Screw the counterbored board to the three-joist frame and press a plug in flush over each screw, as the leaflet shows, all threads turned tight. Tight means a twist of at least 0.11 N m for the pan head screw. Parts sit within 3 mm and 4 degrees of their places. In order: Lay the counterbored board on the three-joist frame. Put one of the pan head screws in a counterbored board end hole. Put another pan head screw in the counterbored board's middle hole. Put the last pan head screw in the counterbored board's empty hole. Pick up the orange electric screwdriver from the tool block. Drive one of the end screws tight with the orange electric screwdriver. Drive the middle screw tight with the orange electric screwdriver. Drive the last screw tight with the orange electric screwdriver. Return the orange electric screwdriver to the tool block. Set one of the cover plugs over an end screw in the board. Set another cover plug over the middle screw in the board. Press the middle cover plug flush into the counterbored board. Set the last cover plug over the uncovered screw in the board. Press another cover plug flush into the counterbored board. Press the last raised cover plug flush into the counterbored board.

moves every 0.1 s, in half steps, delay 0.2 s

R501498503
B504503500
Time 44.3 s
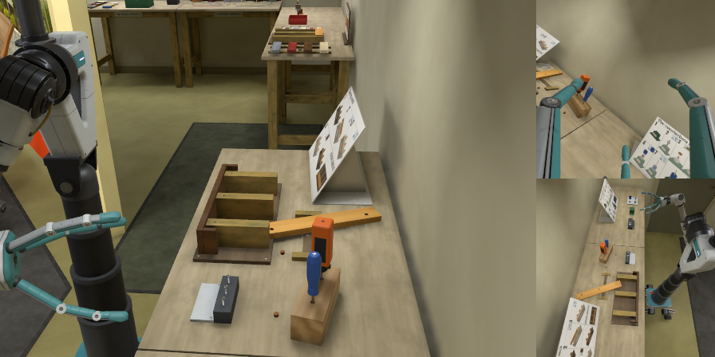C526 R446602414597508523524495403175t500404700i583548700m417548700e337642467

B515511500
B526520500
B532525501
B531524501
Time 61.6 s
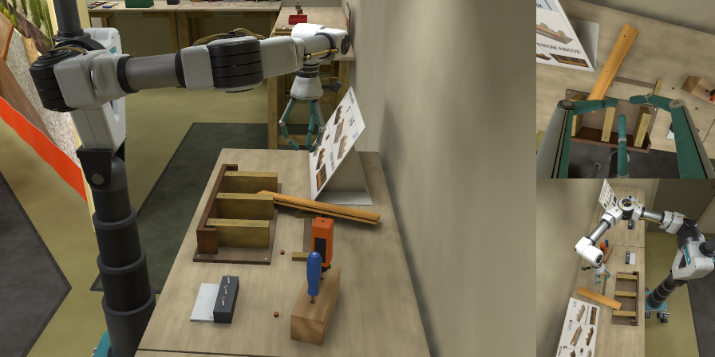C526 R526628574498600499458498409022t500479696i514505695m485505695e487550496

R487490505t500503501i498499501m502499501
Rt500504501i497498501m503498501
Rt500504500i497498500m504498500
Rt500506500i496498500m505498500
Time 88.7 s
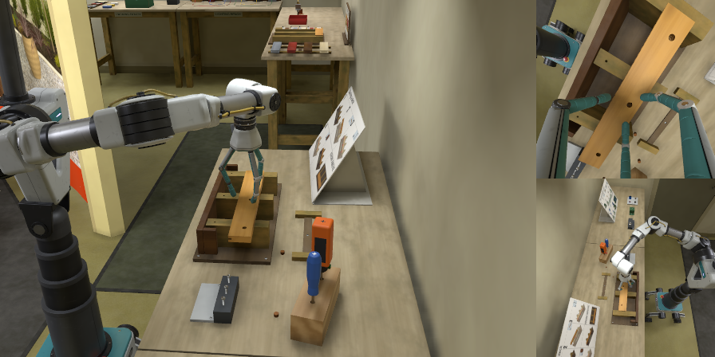C526 R486664572500600500600500492064t500461700i533519700m467519700e440579497

R477506503t500492500i507504500m493504500
R477504503t500487500i511506500m489507500
R479498504t500487500i512507500m488507500
R486490503
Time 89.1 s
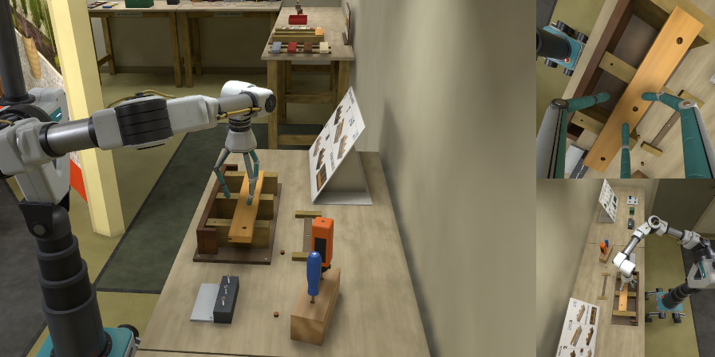C526 R483665572500600500600500492075t500455700i538522700m462522700e440579495

R501476503
R519466501
R532458500
R535458499
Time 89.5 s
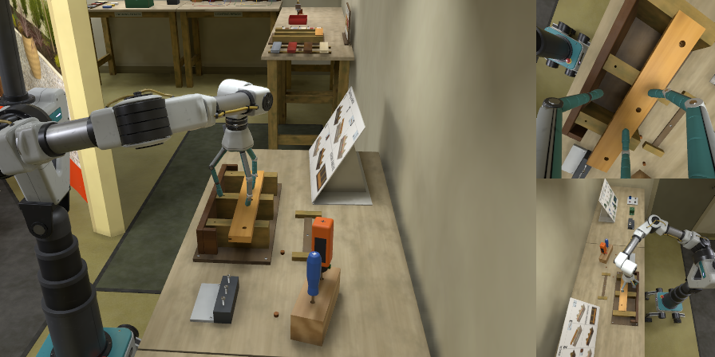C526 R482663572500600500600500492097t500445700i548527700m453527700e440579495

R526468500
hold
hold
hold
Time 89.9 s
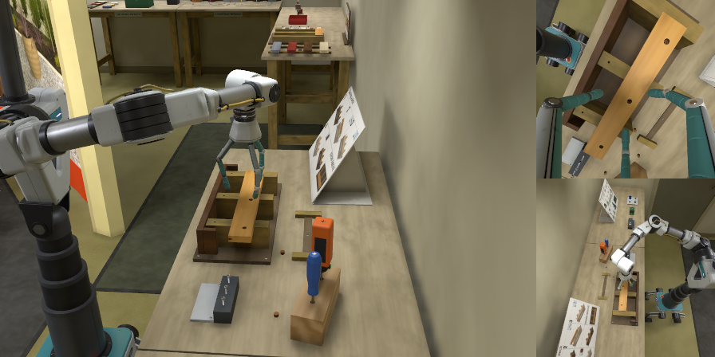C526 R487657572500600500600501492097t500445700i548528700m453528700e440577497

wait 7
R505518504
R511538505
R514552503
R512550503
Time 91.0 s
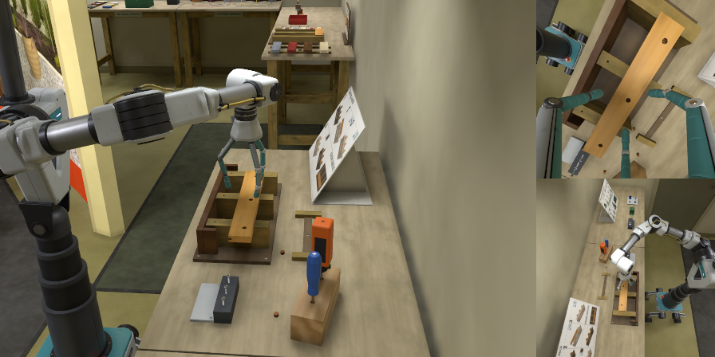C526 R487657572500600500600500492097t500445700i548528700m453528700e440577497

R506544502e506518507
R499538502e505516504
R498526504
R497514501
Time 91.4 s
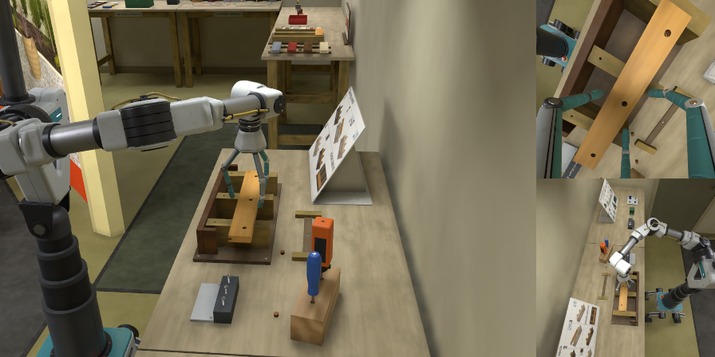C526 R490666572499600500600501492097t500445700i548528700m453528700e441582498

hold
R497500501t500502500i498499500m502499500
Rt500508500i493496500m507496500
Rt500511500i490494500m510494500
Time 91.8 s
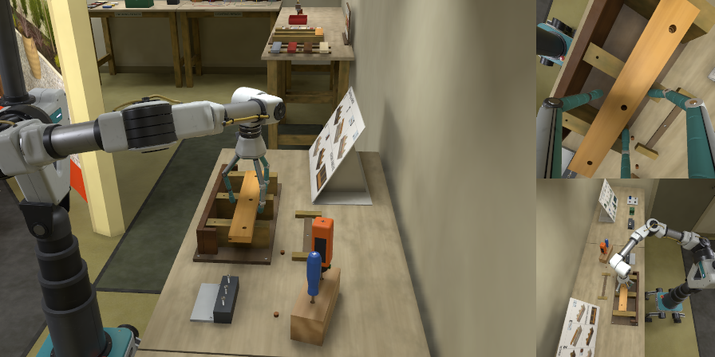C526 R490669572500600500600500492097t500445700i548528700m453528700e442583498

Rt500512500i490494500m510494500
Rt500512500i490494500m510494500
Rt500499500i501500500m510493500
Rt500503499i498497499m502497499
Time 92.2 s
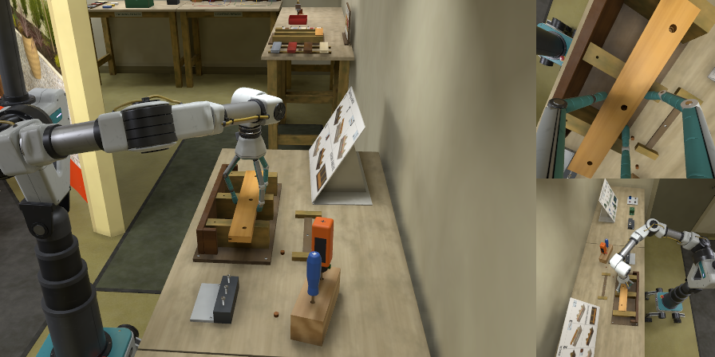C526 R490670572500600500600500492077t500455700i539523700m462523700e442583498

Rt500511498i490492498m507493498
Rt500520496i481487496m513489496
Rt500521496i481486496m517486496
Rt500521496i488486496m514486496
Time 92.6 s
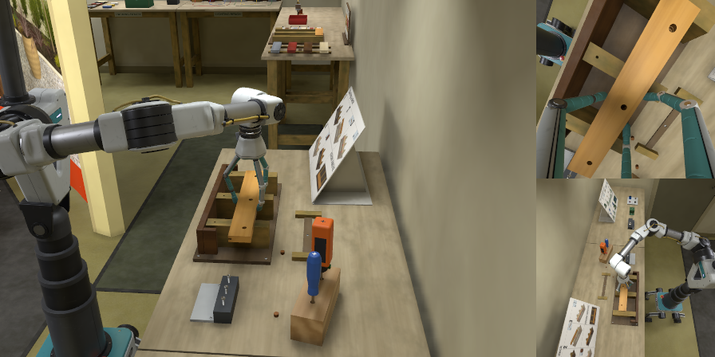C526 R490670572500600500600500492071t500455700i535522699m466522700e442583498

Rt500519497i493485497m509485497
Ri494485497m507485497
Ri495484497m506484497
hold
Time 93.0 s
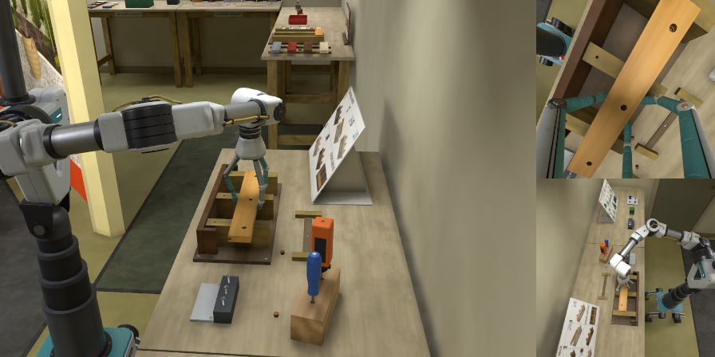C526 R490670572500600500600500492063t500455699i527520698m472520698e442583498

Ri496484498
Rm505484498
hold
Ri497484498m503484498
R497494501
hold
Ri498484498m502484498
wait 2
R497480503
R497466503500504500500
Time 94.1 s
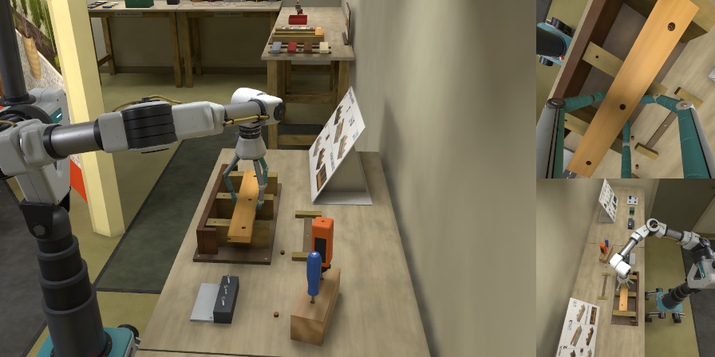C526 R490670572500600500600500492063t500453699i528518699m472518699e441583498

R497460503500514500500
R496466505498528499500
R493468506498540499500
R491472507499546502500
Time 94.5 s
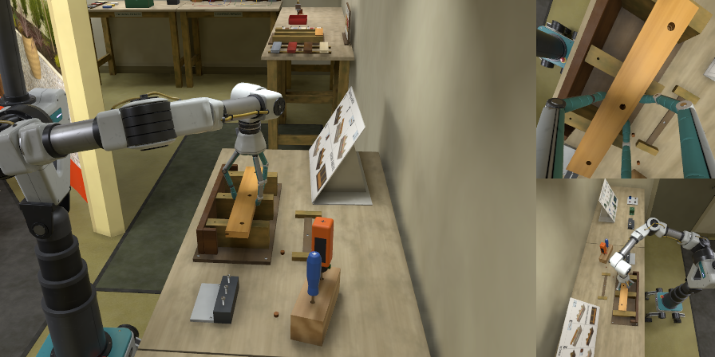C526 R490666572500600500599500488063t500453699i528518699m472518699e441581498

R488474508499550502500
R487478510500550500500
R487482510498550499500
R485484511498550499500
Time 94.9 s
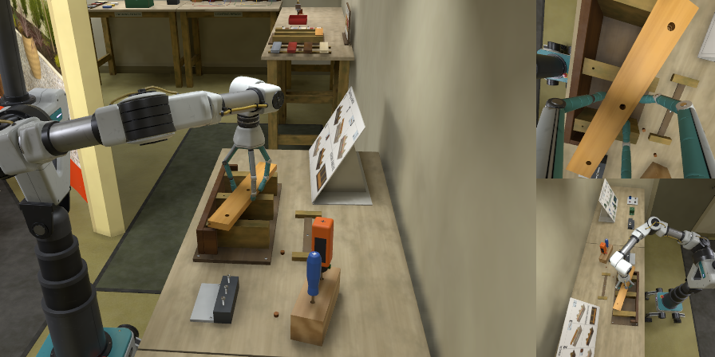C526 R489662573499600500593500463063t500453699i528518699m472518699e441578499

R485484509500550500500e497484507
R485486509500552500500
R485488511500552500500
R485488511500550500500
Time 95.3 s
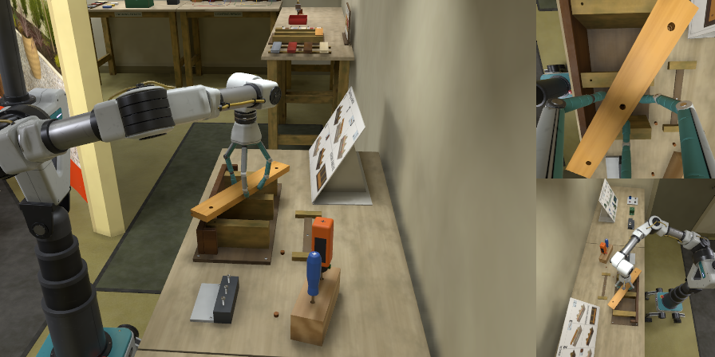C526 R487660574500600499578500438063t500453699i528518699m472518699e440576500

R485490511500550500500
R485492511500550500500
R485492511498550499500
R485492511498550499500
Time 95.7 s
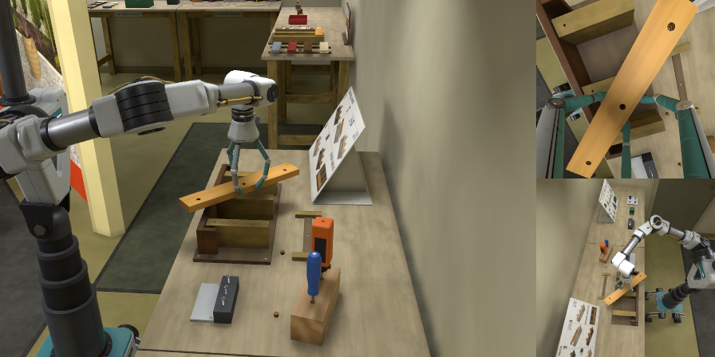C526 R485659576499600499557500418063t500453699i528518699m472518699e439573501

R485490511498550499500
R485492511501552498500e496486505
R485492509501552498500e496486505
R485494509500552500500e496488505
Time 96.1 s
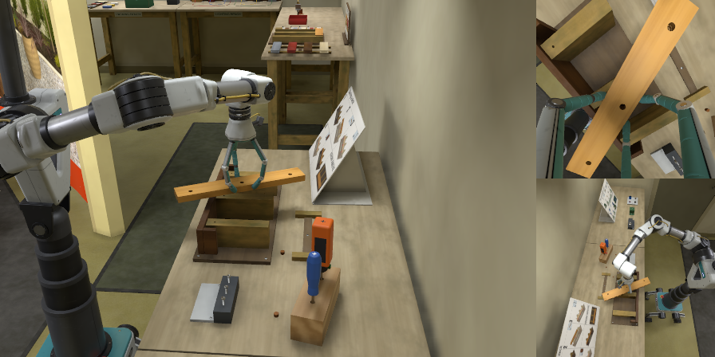C526 R483659577499600498532499405063t500453699i528518699m472518699e439572502

R485494509500550500500e496486509
R487494512500550500500e497490507
R485494511499550497500e498490510
R485494511499550497500e497490507
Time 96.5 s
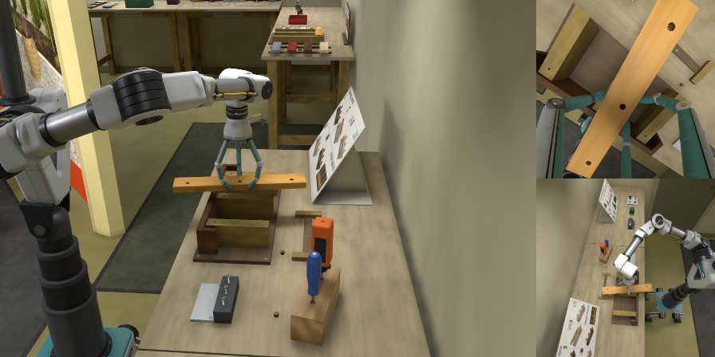C526 R481659578499600499503499400063t500453699i528518699m472518699e438569503

R485494511499550497500e496488509
R485494511500550500500e496488509
R485496509500550500500
R485496509500552500500
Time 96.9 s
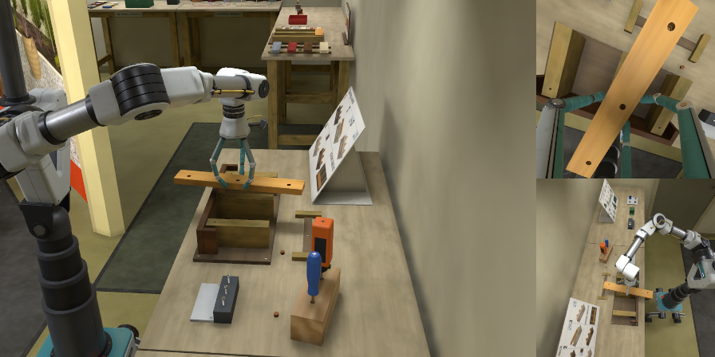C526 R479658580500600498474498403063t500453699i528518699m472518699e437566505

R485496509501552498500
R485496511499550497500
R485496511499550497500
R485498511499550497500
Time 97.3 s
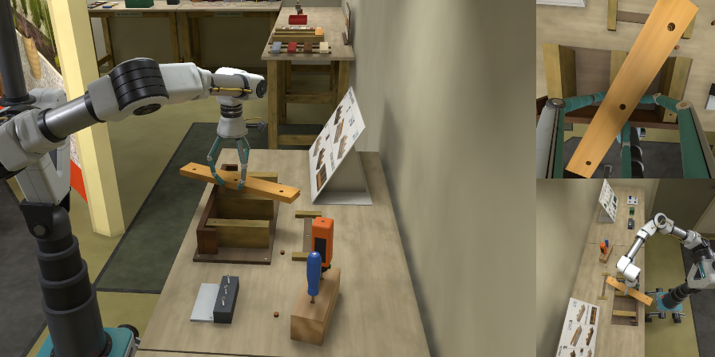C526 R477659581499600498447498415063t500453699i528518699m472518699e436564506

R485498511499550497500
R485498511499550497500
R485498511501550498500
R485498511501552498500e494484515
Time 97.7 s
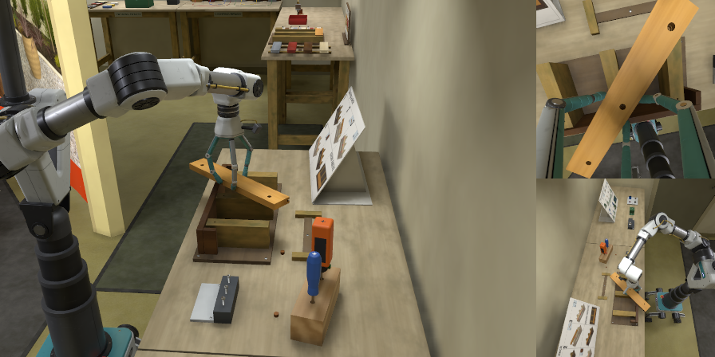C526 R475659583500600497425498433063t500453699i528518699m472518699e436562508

R484498513500552500500
R482498512498550499500
R482500512499550497500
R482500512499550497500
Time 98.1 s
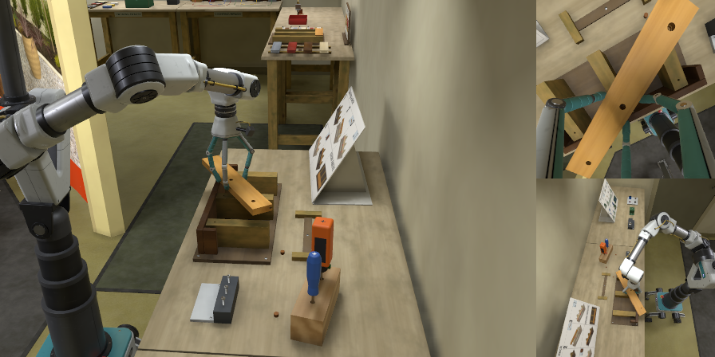C526 R472660584499600497409498458063t500453699i528518699m472518699e434559510

R482504512499550497500
R482504512499550497500
R484506513499546497500
R485506509499542497500
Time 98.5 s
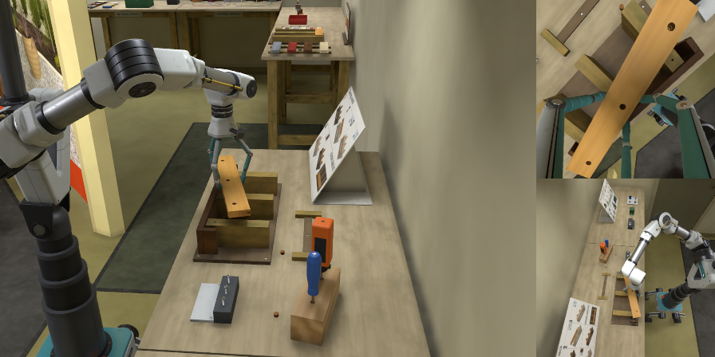C526 R470661586499600497401499485063t500453699i528518699m472518699e433557513

R491504507501528498500
hold
R497498503
hold
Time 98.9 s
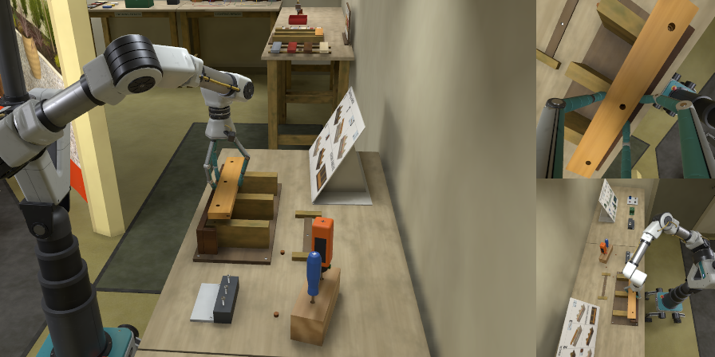C526 R468662587500600497400500507063t500453699i528518699m472518699e433555515

hold
hold
hold
hold
R497496501
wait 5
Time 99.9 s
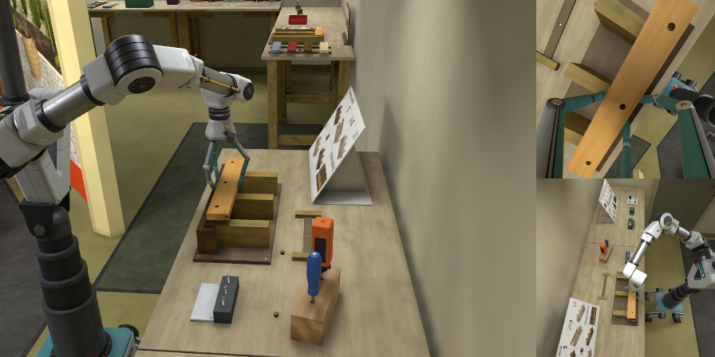C526 R468663587500600497400500508063t500453699i528518699m472518699e433555515

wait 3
R494508504497502501500
R491518505
R489524506
R491518505500502500500
R493510506
R496504505
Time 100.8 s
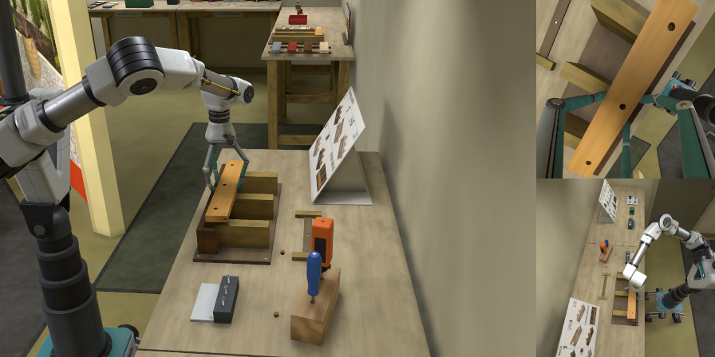C526 R467666587499600496400499508063t500453699i528518699m472518699e433557516

R496502505503500499500
R497504503504500500500
R496502500507500499500
R496502500
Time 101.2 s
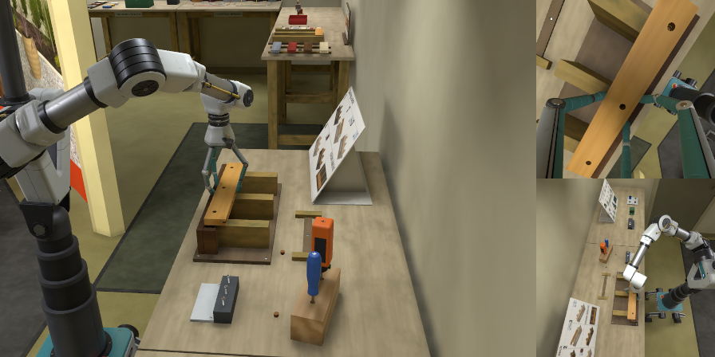C526 R467668588499600497400499509063t500453699i528518699m472518699e434558517

R493502501
R493502501e501502503
Re500502504
Ri486491496m514491496
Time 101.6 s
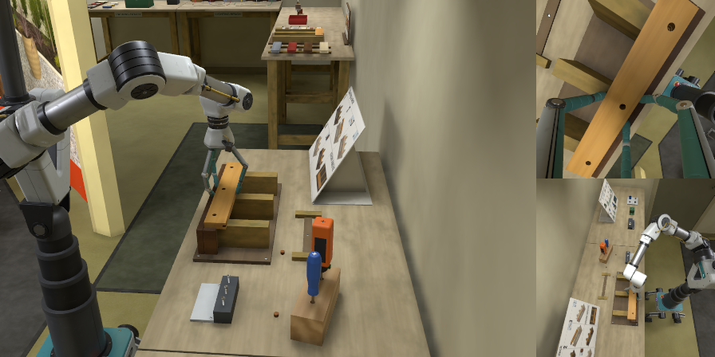C526 R466669588499600500400499509063t500453699i528518699m472518699e434558514

hold
hold
Ri493489497m508488497
hold
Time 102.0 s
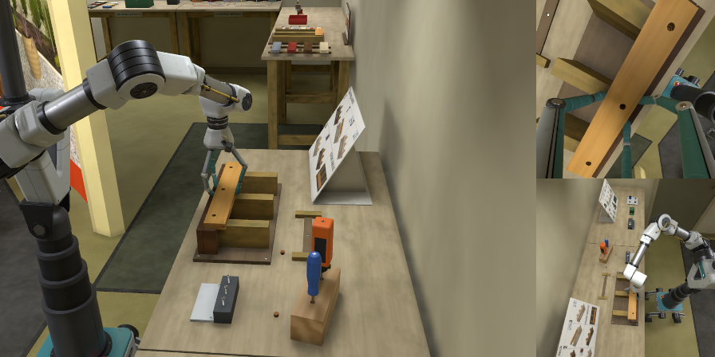C526 R466669588499600500400499509059t500453699i524519698m475519698e434558514

Ri494488498m507487498
hold
Ri495487498
Rm506486498
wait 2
R497502501t500511499i498493499m503493499
Rt500501500i500501500m501500500
Rt500499500i501501500m499501500
Rt500499500i502501500m498501500
Rt500499500i503501501m497501501
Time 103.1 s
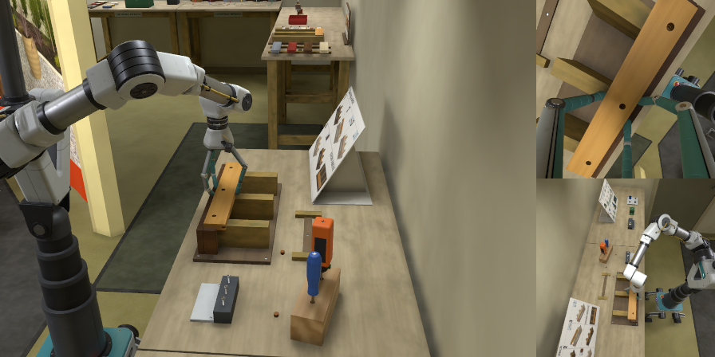C526 R466669588499600500400499509060t500451700i524518698m476518697e434558514

Rt500499500i504502501m496502501
Rt500493500i516507502m484507502
Rt500489500i525510502m476510502
Rt500494499i527510501m474510501
Rt500501500i521508500m479508501
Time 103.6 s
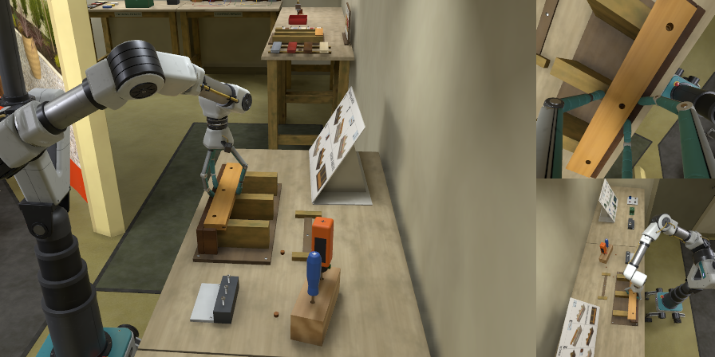C526 R466669588499600500400499509068t500447700i527520698m472520697e434558514

R499492502t500507500i493495501m507494501
R499472502t500511500i489494501m511494501
R500456496499496497500t500512500i489495500
R501448481499490497500t500512500i492496500m508496500
